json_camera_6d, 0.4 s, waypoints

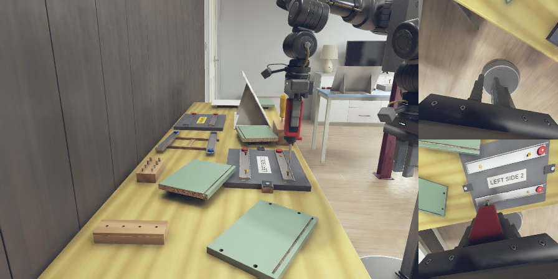R 244 -56 861, 0 95 30, 9 -30 95, 42. L 440 67 670, 0 96 29, -13 -29 95, 20. Base. Camera 396, 0 -96 -30
{"right": {"position": [0.244, -0.056, 0.861], "rotation": [-0.996, -0.028, 0.085, 0.089, -0.295, 0.951], "gripper": 0.042}, "left": {"position": [0.440, 0.067, 0.670], "rotation": [-0.991, 0.039, -0.125, -0.131, -0.291, 0.948], "gripper": 0.020}, "base": [0.000, 0.000, 0.000]}

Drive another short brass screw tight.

{"right": {"position": [0.244, -0.041, 0.865], "rotation": [-0.996, -0.029, 0.084, 0.089, -0.294, 0.952], "gripper": 0.032}, "left": {"position": [0.440, 0.067, 0.670], "rotation": [-0.991, 0.038, -0.126, -0.132, -0.291, 0.948], "gripper": 0.020}, "base": [0.000, 0.000, 0.000]}
